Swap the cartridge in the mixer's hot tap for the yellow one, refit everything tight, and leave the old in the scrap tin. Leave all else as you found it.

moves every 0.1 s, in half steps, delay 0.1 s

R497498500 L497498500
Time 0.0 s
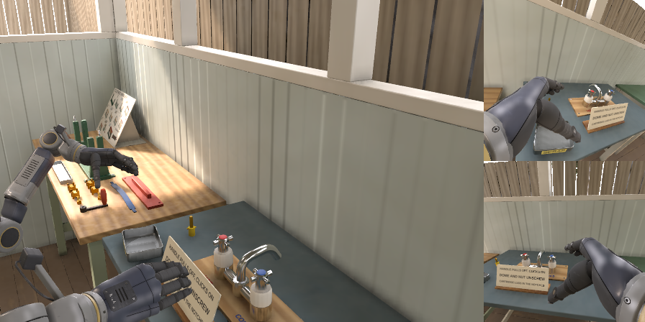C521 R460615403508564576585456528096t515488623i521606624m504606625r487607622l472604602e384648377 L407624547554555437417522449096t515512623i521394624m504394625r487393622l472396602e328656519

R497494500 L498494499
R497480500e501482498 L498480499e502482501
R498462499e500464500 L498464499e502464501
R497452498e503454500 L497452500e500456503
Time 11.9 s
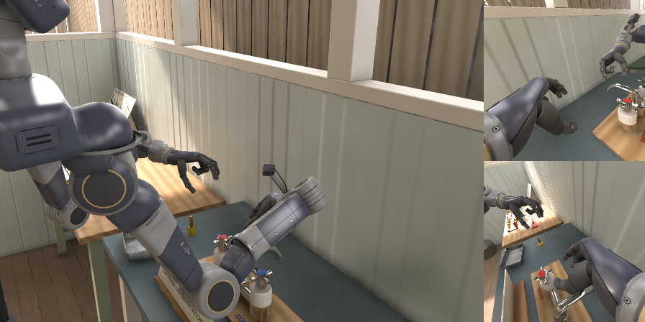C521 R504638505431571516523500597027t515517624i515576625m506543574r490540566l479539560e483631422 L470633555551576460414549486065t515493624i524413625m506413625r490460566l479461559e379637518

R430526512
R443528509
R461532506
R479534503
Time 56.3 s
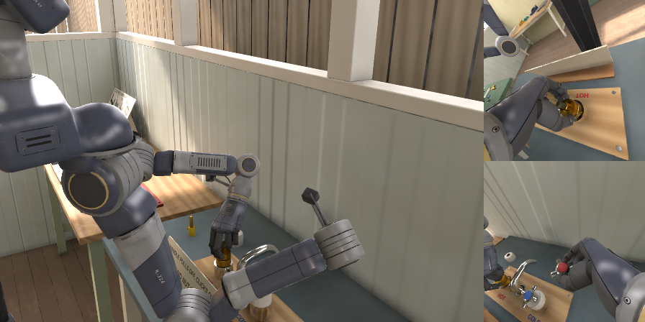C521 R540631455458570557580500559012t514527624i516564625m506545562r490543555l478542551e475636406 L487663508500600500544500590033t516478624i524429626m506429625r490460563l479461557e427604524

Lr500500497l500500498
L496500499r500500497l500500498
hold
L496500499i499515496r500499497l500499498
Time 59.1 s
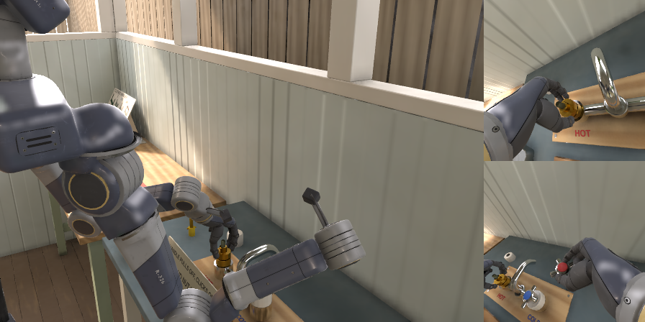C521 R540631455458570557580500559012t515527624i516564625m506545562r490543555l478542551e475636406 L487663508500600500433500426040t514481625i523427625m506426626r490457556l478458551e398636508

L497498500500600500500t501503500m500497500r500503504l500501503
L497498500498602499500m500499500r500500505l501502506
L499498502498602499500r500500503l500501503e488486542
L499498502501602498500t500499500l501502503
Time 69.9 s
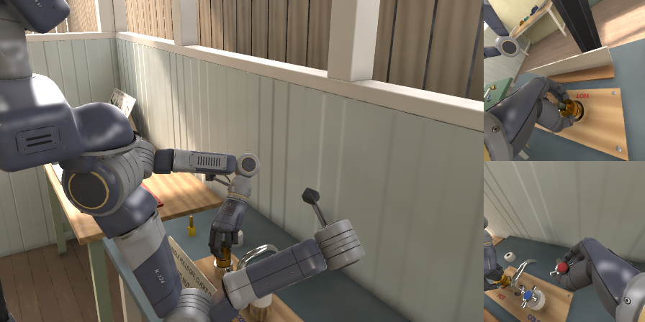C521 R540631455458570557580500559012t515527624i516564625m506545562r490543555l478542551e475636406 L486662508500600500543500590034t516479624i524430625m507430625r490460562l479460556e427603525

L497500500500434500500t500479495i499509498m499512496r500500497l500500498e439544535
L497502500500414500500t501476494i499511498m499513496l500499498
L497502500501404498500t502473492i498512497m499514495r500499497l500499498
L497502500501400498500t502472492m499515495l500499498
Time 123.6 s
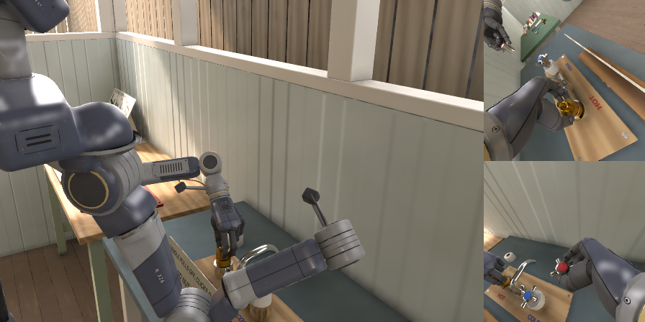C521 R540631455458570557580500559012t515528624i516564625m506545562r490543555l478542551e475636406 L487662508500600500465500594033t516478624i523429625m506430624r490458556l478458551e405621530

L496500499500544500500
L496498499500534500500
L496498499500532500500
L496500499500532500500
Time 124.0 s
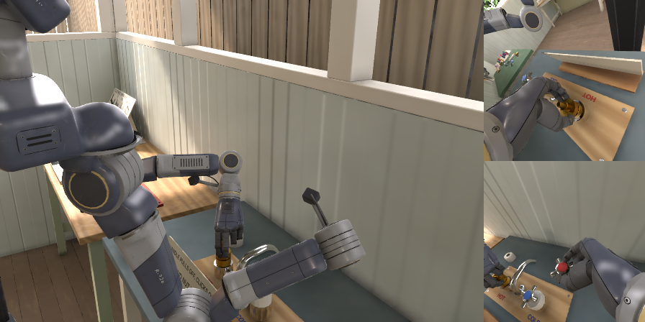C521 R540631455458570557580500559012t515528624i516564625m506545562r490543555l478542551e475636406 L487662508500600500506500600033t516478624i523429625m506430624r490458556l478458551e416612530

L496500499500532500500t501478494i499511497m500508497r500499500
L496498499501524498500t500492498i500504499m500503499r500499500
Rt506538483 L496498499501518498500t500501500i500499500m500499500r500501500
L496498499500516500500t500502500i500498500m500498500r500501500
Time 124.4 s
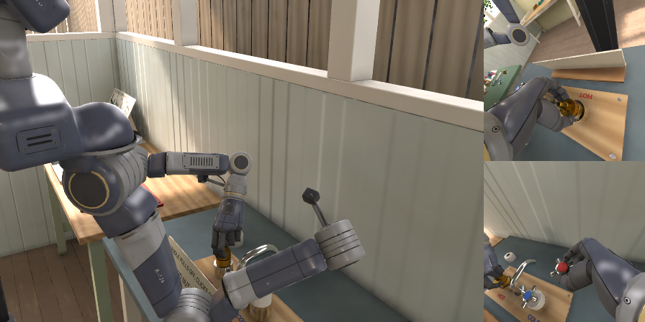C521 R540631455458570557580500559012t515528624i516564625m506545562r490543555l478542551e475636406 L487662508501600500528500596034t516478624i524429625m506430624r490457556l478458551e422608528

L496498499500514500500t500503500i500497500m500497500
L497498500500514500500t500503500i500496500m500496500
L497498500500514500500t499504500i500496500m500495500r500501504l500501503
L497500500500504500500t499502500r500501503
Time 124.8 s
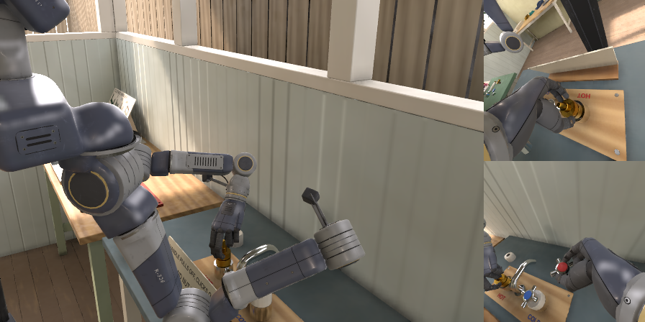C521 R540631455458570557580500559012t515528624i516564625m506545562r490543555l478542551e475636406 L487662508500600499539500592041t516482624i524426625m506427625r490458556l478459551e426605526

L497500500501492498500m500498501r500501507l501502506
L496500502501486498500l501501503
L494500500500486500500e491504511
L496498499500488500500r500500502l500500502
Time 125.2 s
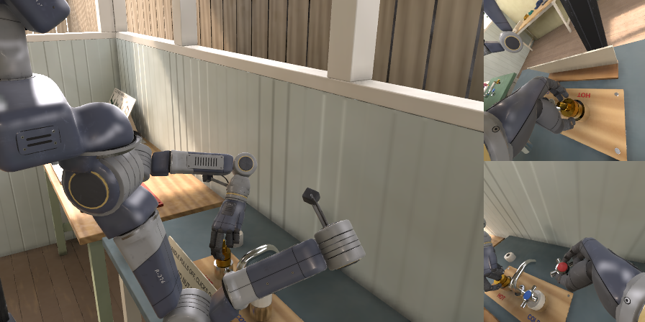C521 R540631455458570557580500559012t515528624i516564625m506545562r490543555l478542551e475636406 L487662508501600500537500593046t515484624i524423625m506423625r490460563l478461556e425606526

L497498500500482500500r500500502
L496500499500450500500r500500502
L496500502500416500500l501500502
L496498502498402499500
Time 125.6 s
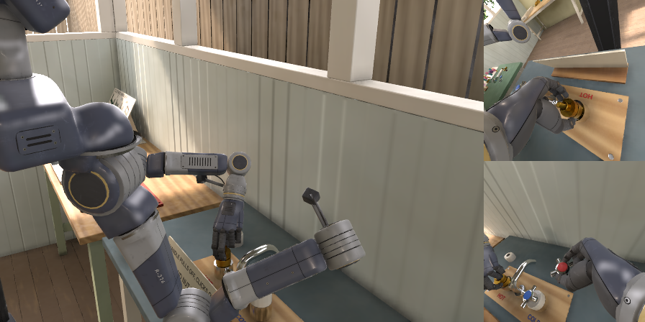C521 R540631455458570557580500559012t515528624i516564625m506545562r490543555l478542551e475636406 L487663508500600500516500599046t515484624i524423625m506423626r490460565l478461558e419610529

L494498500498400499500e411566501
L496498499500398500500
L498498496500398500500
L498498496498400499500
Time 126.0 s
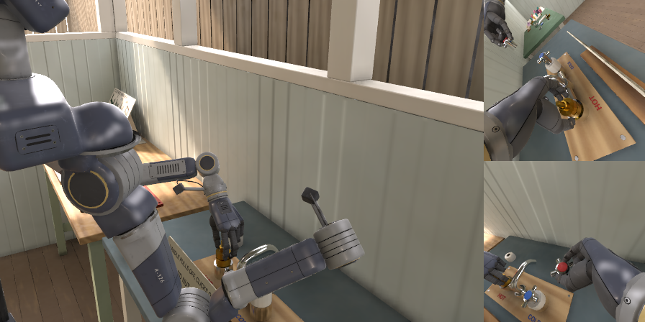C521 R539631456458570557580500560012t515528624i516564625m506545562r490543555l478542551e475636406 L486663508500600500443500582046t515484624i524423625m506423626r490460566l479461560e399625529

L498498499498400499500
L498498499500400500500
L497500500500400500500
L497500500500400500500
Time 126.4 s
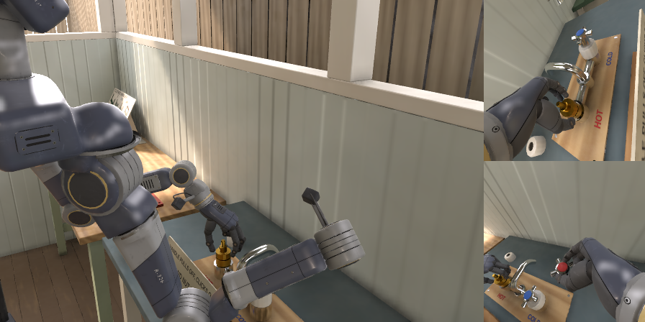C521 R540631455458570557580500559012t515528624i516564625m506545562r490543555l478542551e475636406 L487662508501600500402501519046t515484624i524423625m506423626r490460566l479461560e388636518

L497500497500400503500
L498500499500398503500
L499500502502402501500t500496500i500504500m501505500e559484492
L497498500503422500500t500490500i500505500
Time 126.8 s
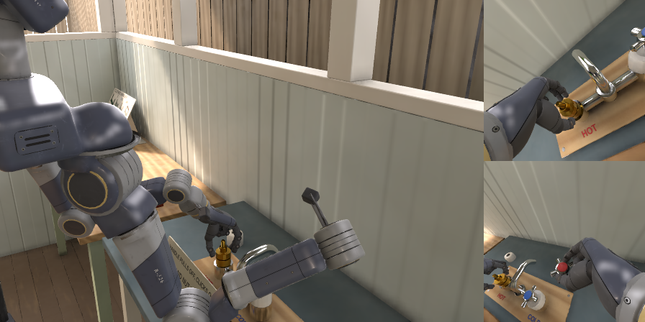C521 R540631455458570557580500559012t515528624i516564625m506545562r490543555l478542551e475636406 L487662508500600499417500445046t515484624i524423625m506423626r490460566l479461560e392638510

L498498499501446498500t500495500i500505500m500506500
L498498499500472500500t500501500i500505500m500506500
Lt501500500i500502500m500501500
Rt507538483i507463480 Lt501488498i499504499m500505498r500500499l500500499
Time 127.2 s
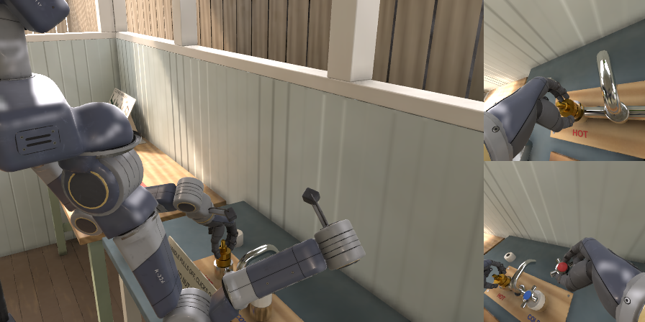C521 R540631455458570557580500559012t515528624i516564625m506545562r490543555l478542551e475636406 L487662508501600500448501415037t515480625i524429626m506428626r490460566l479461560e400635509

Lt502476494i499508498m499509496r500500497l500500497
Lt503470491i498512497m499514495
Lt502475493i499511497m499512496r500500497l501500497
L496500502500514500500t501481496i499508498m500510497r500500497
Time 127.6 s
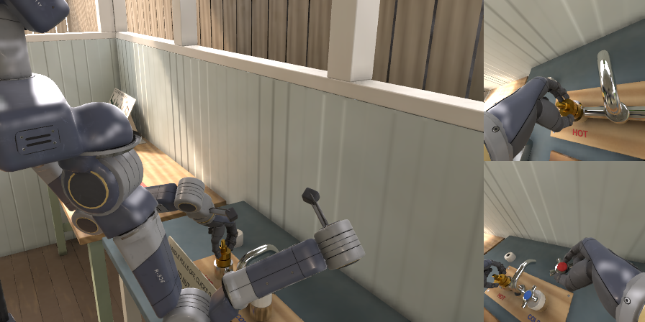C521 R540631455458570557580500559012t519527624i515564625m506545562r490543555l478542551e475636406 L487662508501600500448500415033t515477624i524430625m506428625r490460564l479461557e400635509

Rt502539482 L496500502500540500500r500500497l501499498
L496500502500566500500t501479494i499509498m500510496r500500497l500500498
L496500502500584500500t501476493i499510498m500512496r500500497l500500498
Rt502538483 L496500502500594500500t500474492i499512497m500513495l500500498
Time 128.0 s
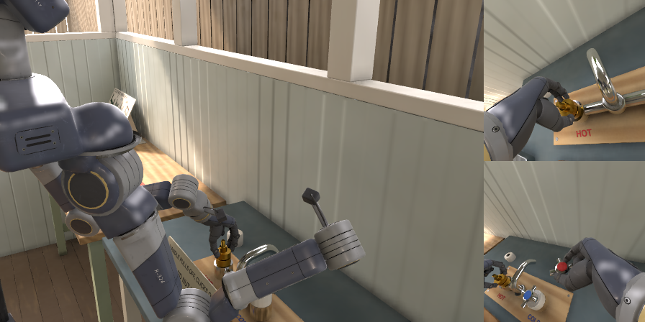C521 R540631455458570557580500559012t518528624i515564625m506545562r490543555l478542551e475636406 L487662508500600500426500433033t516478624i524430625m506429625r490460560l479460554e394637510

L497500500500598500500t500473491r500499498l500499498e470498530
L497500500500598500500
L497500500500598500500i498512497r499499498l500499499
Rt501538483 L499500502498598499500
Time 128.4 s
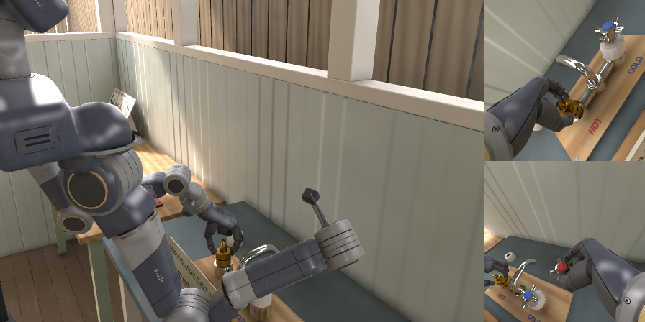C521 R540631455458570557580500559012t518528624i515564625m506545562r490543555l478542551e475636406 L486662508500600500400500500033t516477624i524430625m506429625r490459558l479460552e387637515

L499500502498598499500
L499500502500598500500t500473492r500498499l500499499
L499500502500598500500
L499500502500598500500
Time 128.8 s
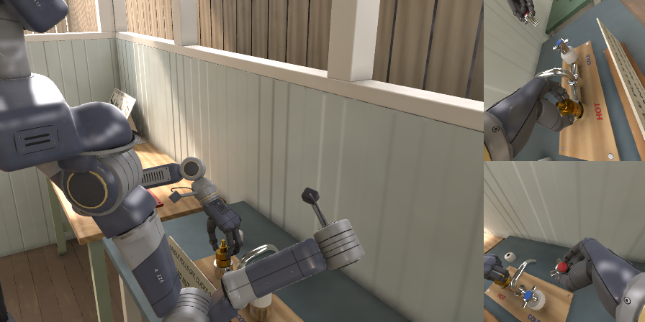C521 R539631455458570557580500559012t516528624i515564625m506545562r490543555l478542551e475636406 L486663508500600500426500568033t516477624i524430625m506429625r490458556l478459551e395629527

L500498500500598500500
L498498499500584500500
L498498499500558500500
L498498499500538500500t499473492
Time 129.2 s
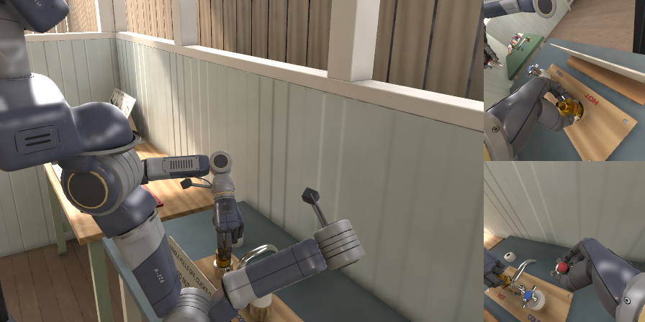C521 R540631456458571557580500559012t515528624i515564625m506545562r490543555l478542551e475636406 L486663508501600500488500599033t516477624i524430625m506429625r490457556l478458551e411616531

L498498499500532500500
L498498499500534500500
L498498499500534500500
L500498497500528500500t499486497i499506499m500507498
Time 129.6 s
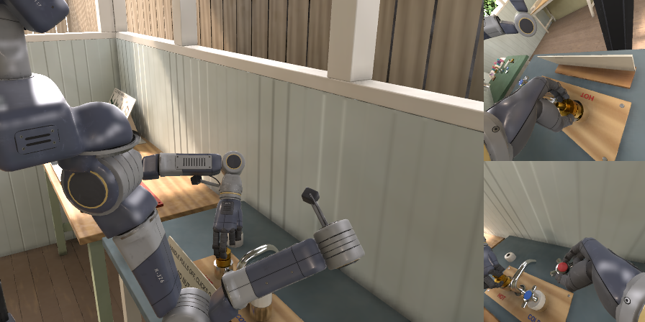C521 R539631455458570557580500559012t515528624i515564625m506545562r490543555l478542551e475636406 L486663508501600500515500599033t515477624i524430625m506429625r490457556l478458551e418610530

L500498497502522501500t501500500i500501500m500501500
L498498499502518501500t500501500i500499500m500499500
L498498499500516500500t500502500i500497500m500497500
L498498499500514500500t499503500i500496500m500496500
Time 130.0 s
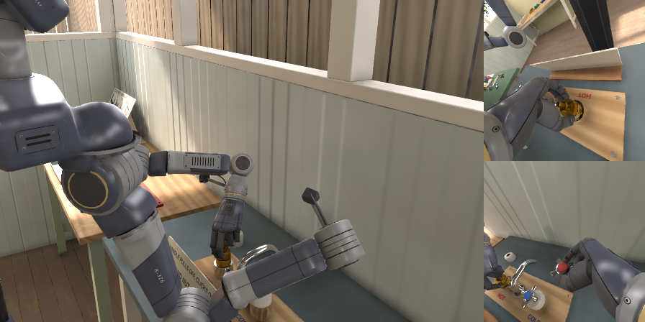C521 R540631455458570557580500559012t515528624i515564625m506545562r490543555l478542551e475636406 L487663508500600500532500595036t517479624i524429625m506428625r490457556l478458551e424606527

L496498499500514500500t499505500i500495500m500495500r500501502l500501501
L496498499500504500500t499504500m500497500r500503503l501503503
L496498499501482498500t499502500r500502506l500501504
L494500500501452498500i499500500r500501504l500501503e454532530
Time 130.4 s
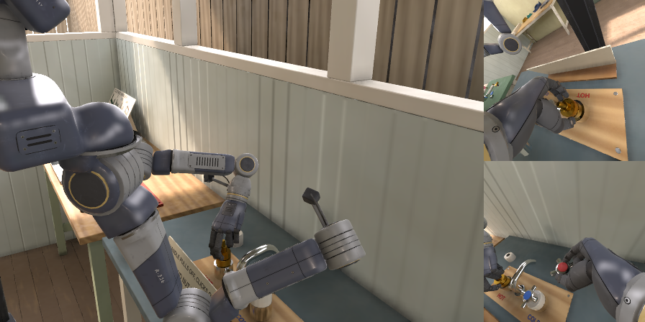C521 R540631455458570557580500559012t515528624i515564625m506545562r490543555l478542551e475636406 L487663508500600499540500592046t516484624i524423625m506423625r490459557l478459552e426604526

L494502500500422500500l501501506
L494500500499404502500r500500502
L496498502498400499500r500500502
L497498500498400499500r500500502e413564495
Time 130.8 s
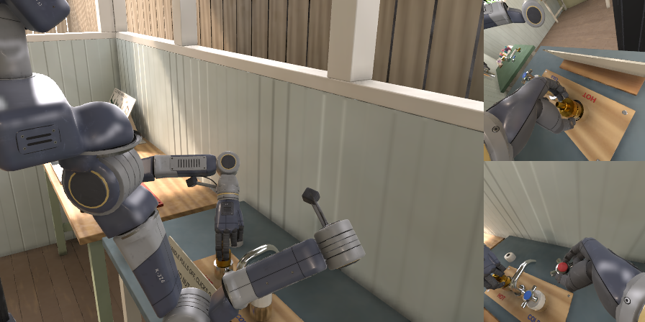C521 R540631456458570557580500559012t515528624i515564625m506545562r490543555l478542551e475636406 L486663508500600500488500599046t515484624i523423625m506423625r490460562l479461558e411616531

L497498497500400500500r500500502
L497498497500400500500r500500502
Rt502538483i508462479 L497498497498398499500r500500502
L498498499498398499500
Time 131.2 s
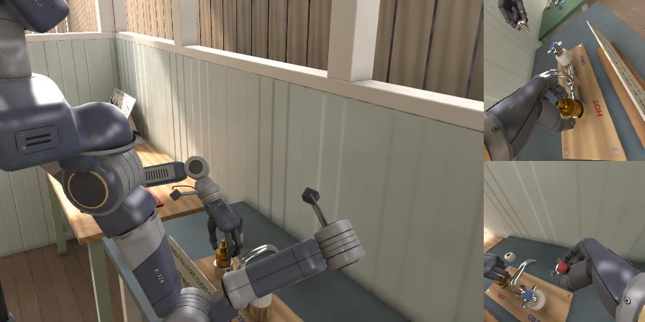C521 R540631455458570557580500559012t515528624i515564625m506545562r490543555l478542551e475636406 L486663508500600500422500562046t515484624i523423625m506423625r490460565l479461559e393629527

L498498499500400500500
L498498499500400500500
L498500499500400500500
L497500500500400503500
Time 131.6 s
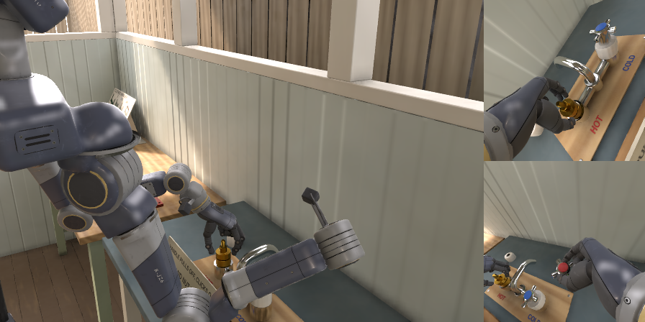C521 R540631455458570557580500559012t511528624i515564625m506545562r490543555l478542551e475636406 L487662508501600499401501490046t515484624i523423625m506423625r490460566l479461559e387637515

Rt508537484 L497500500500400503500
L497500500502410501500t500491500i500505500m500508500e560482493
L498500499502434501500t500489500m500510500
L498498499502460501500t500495500i500505500m500505500
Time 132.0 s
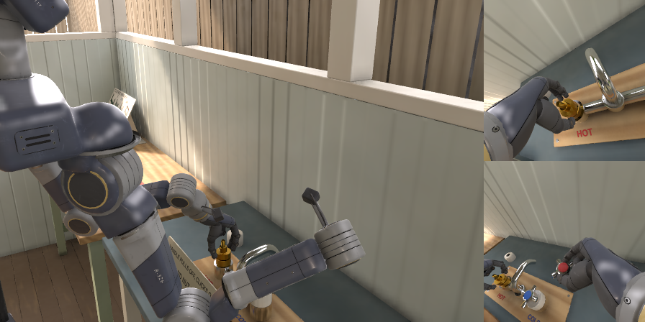C521 R540631455458570557580500559012t512528624i516564625m506545562r490543555l478542551e475636406 L486663508501600499433500426043t515482625i523424625m506424625r490460566l479461559e396636510

L496498499500482500500t501501500i500505500m500499500
Li500502500
Lt502487497i500504499m500507498r500500499l500500499
Rt508538483 Lt502477495i499508498m499511497r500500497l500500497
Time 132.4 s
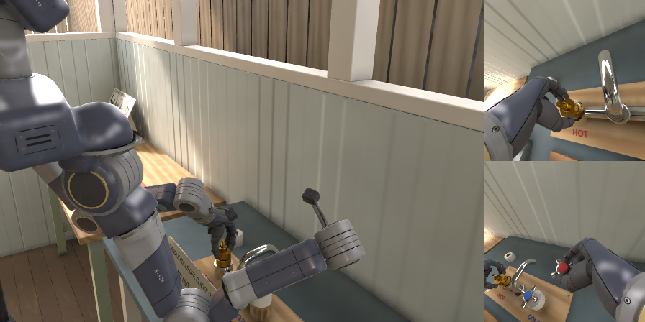C521 R540631455458570557580500559012t512528624i515564625m506545562r490543555l478542551e475636406 L487662508501600500448500415038t515481625i524429626m506427626r490460566l479461559e400634509

Lt501484497i499506499m500508498l501500497
L498500499500506500500t501482496i499508498m500509497r500500497
L499500502500528500500t502479495i499510498m500511497r500500497l501499497
L497500500500554500500t502477494m500511496
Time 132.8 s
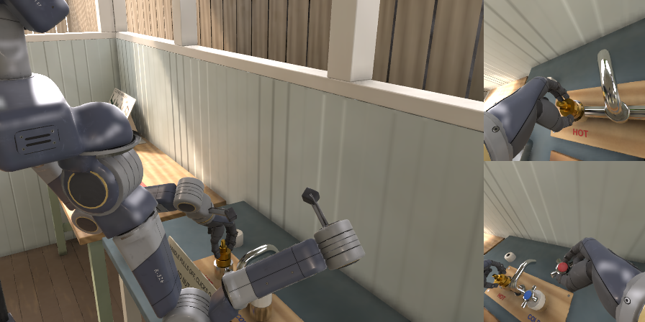C521 R540631455458570557580500559012t514528624i515564625m506545562r490543555l478542551e475636406 L486663508501600500446500416034t514478624i524429625m506429625r490460563l479461557e400635509

L497500500500576500500t503474493i499511497m500512496r500500497l500500498
L497500500500590500500t502473492i498512497m499513496r500499497l500500498
L498500499500596500500t502471491i498513496m499513495e463502526
L498500499500598500500r500499498l500499498
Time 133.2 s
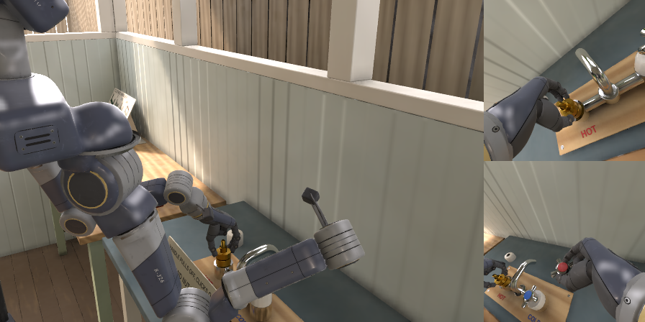C521 R539631455458570557580500559012t514528624i515564625m506545562r490543555l478542551e475636406 L486663508500600500411500455033t515478624i524429625m506430625r490460559l479461553e390637511

L497500500501598498500t503471491r499499498
L497500500501598498500l500499499
L497500500500598500500
L496500499500598500500t502471491r500499499l500499499
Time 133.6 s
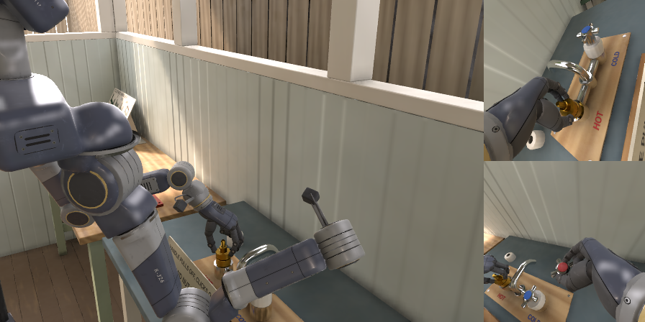C521 R540631455458570557580500559012t514528624i515564625m506545562r490543555l478542551e475636406 L487663508500600500404500528033t515477624i524429625m505430625r490458557l479460552e388634521

L497500497500598500500
L497500497499598502500
L496500499499598502500
L496500499500598500500
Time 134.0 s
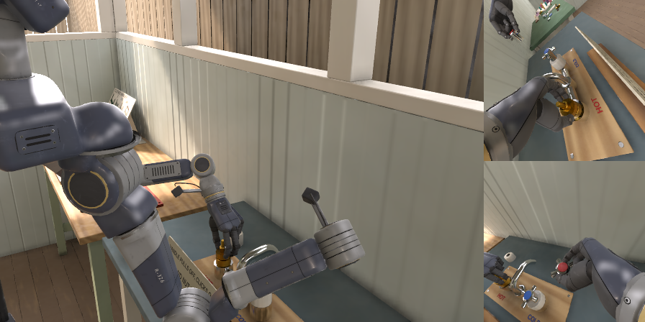C521 R540631456458571557580500559012t514528624i515564625m506545562r490543555l478542551e475636406 L487663508500600500448500586033t515477624i524429625m505430625r490458556l478459551e400623531

L497498497501598498500
L496498499500594500500t501479494i499511498m500510497
L496498499500576500500t500492498i500504499m500504499
L496498499500552500500t500501500i500499500m500499500
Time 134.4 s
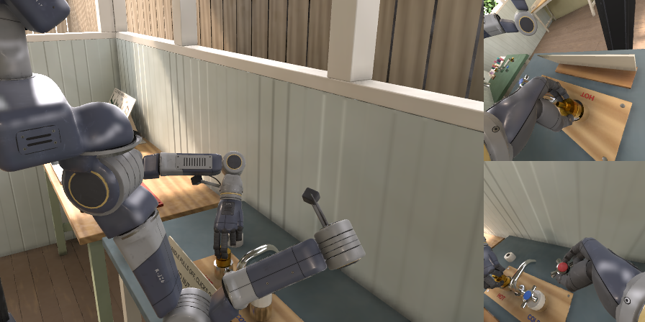C521 R540631456458570557580500559012t514528624i515564625m506545562r490543555l478542551e475636406 L487663508500600500519500598033t514477624i524429625m505430625r490458556l478459551e420609530

Lt500502500i500498500m500498500
L496498499501498498500t500502500i500496500m500496500
L496500502501488498500t500503500i500496500m500496500
L496500502500486500500t500505500i500496500m500496500r500500503l500501503
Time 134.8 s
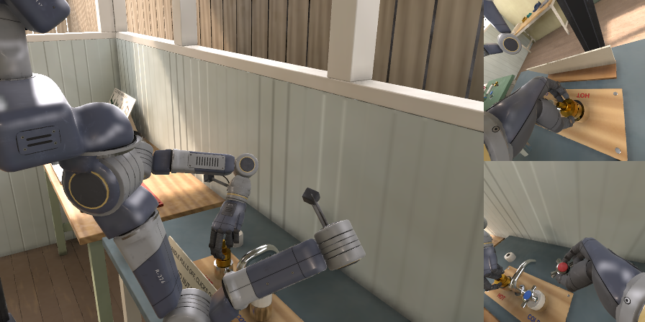C521 R540631455458570557580500559012t514528624i515564625m506545562r490543555l478542551e475636406 L487663508500600500540500592039t515481624i524426625m505427625r490458556l478459551e426604526

L497500500500486500500t500503500i500499500m501497500r500501504
L497500497500480500500i500499500r500500505l501502506
L496500499500450500500r500500504l501501503e453532528
L496500502500416500500r500500504l500500502
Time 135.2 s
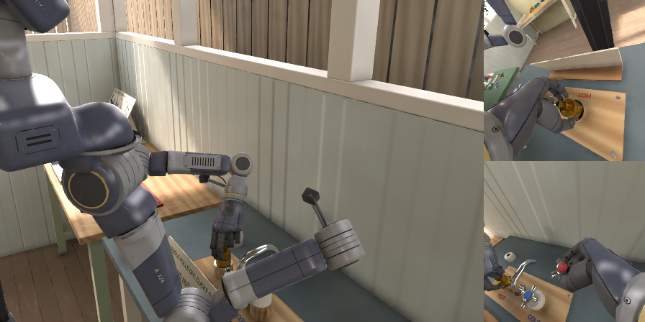C521 R540631455458570557580500559012t514528624i515564625m506545562r490543555l478542551e475636406 L487663508500600500528500596046t515484624i524423625m506423625r490458560l478460554e422607528

L496498502498402499500r500500502l500500502
L496498502498400499500r500500502
Rt507538483i508463480 L496498499498400499500
L497498497500400500500r500501501l500500502
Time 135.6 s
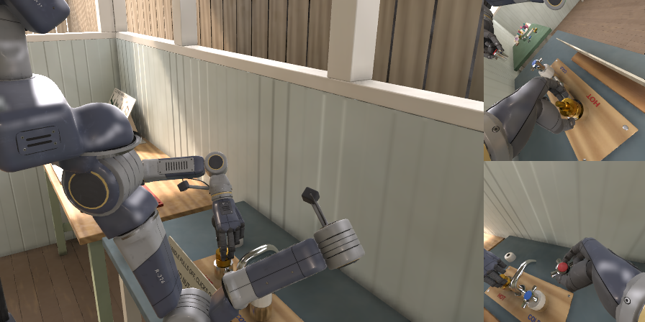C521 R539631456458571557580500560012t514528624i515564625m506545562r490543555l478542551e475636406 L486663508500600500460500592046t515484624i524423625m506423625r490458564l478461558e403621532

L498498496500398500500r500501501
L498498499500398500500
L498498499500400500500r500501501
L497500497500400500500l501500500
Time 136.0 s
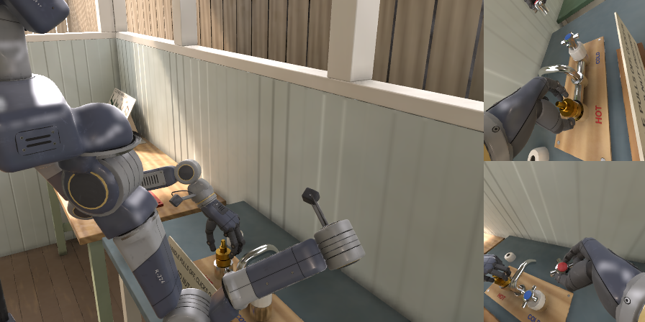C521 R540631455458570557580500559012t517528624i515564625m506545562r490543555l478542551e475636406 L487663508500600500407500537047t515484624i524423625m506423625r490459565l478461559e389633523

L497500497500400500500
Rt503538483i508463480 L497500500500400500500e523504472
L497500500502400501500
L497500500502402501500t500495500i500503500m500504500
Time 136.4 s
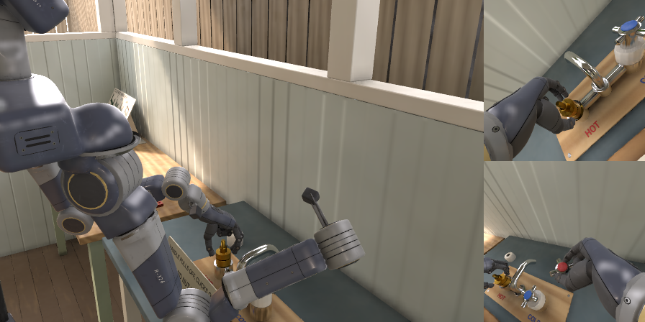C521 R540631455458570557580500559012t517527624i515564625m506545562r490543555l478542551e475636406 L486663508501600499407500462047t515484624i524423625m506423625r490460566l479461559e389637513

L498500499502422501500t500493500i500507500m500507500
L498500499502446501500t501492499i500503500m500503499r500500499
L497498500500472500500t500498500i500501500m500502500r500500501
L497498500500492500500t501498500i500501500
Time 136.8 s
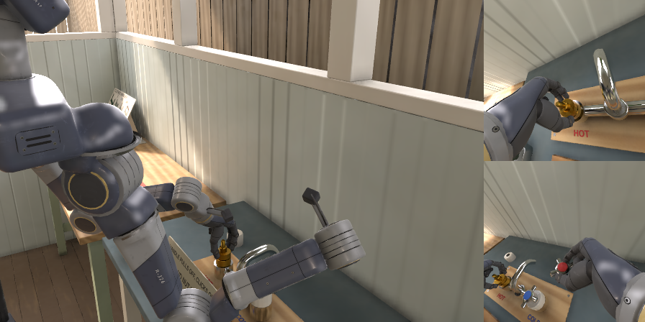C521 R540631455458570557580500559012t516528624i515564625m506545562r490543555l478542551e475636406 L487663508501600500445500417037t514480624i524427625m506427625r490460566l479461559e399635510

Lt502487497i499506499m500507498r500500498l500500499
Lt503476494i499511498m499512496l500500497
L497500500500504500500t503472491i498513497m499514495r500500497
L497500500500528500500t503473492r500500497l501500497
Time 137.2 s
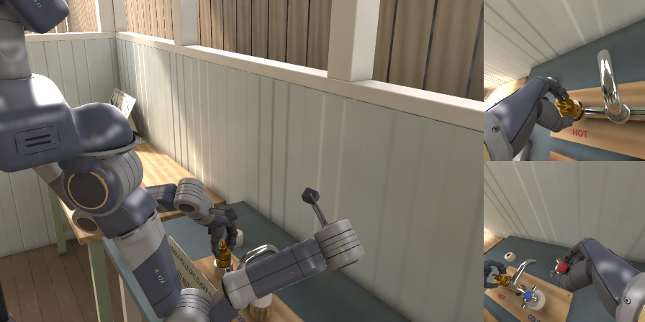C521 R539631455458570557580500559012t516528624i515564625m506545562r490543555l478542551e475636406 L487663508501600500448500415035t515478624i524428625m506428625r490460564l479461558e400635510

L497500500500554500500t502472492i498513497r500500497
L497500500500576500500t502473492r500500497l501499498e449510517
L497500500500590500500m501513496r500500497l500500498
Rt503538483 L497500500500596500500
